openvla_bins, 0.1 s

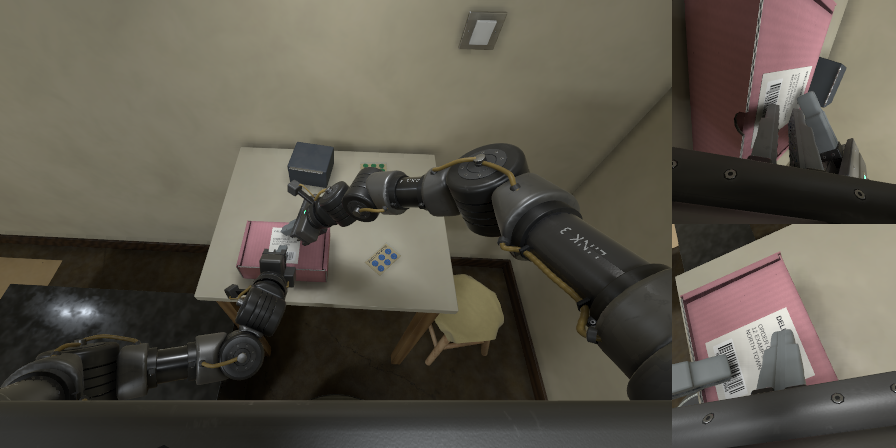R -124 15 837, -66 27 70, 24 -80 54, 0. L -129 71 798, 5 -44 90, 3 -90 -44, 12. Base. Head 0 56. Camera 789, 0 -56 -83

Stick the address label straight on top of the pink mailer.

128 128 128 128 128 128 1 128 128 128 128 128 128 31 128 128 128 128 128
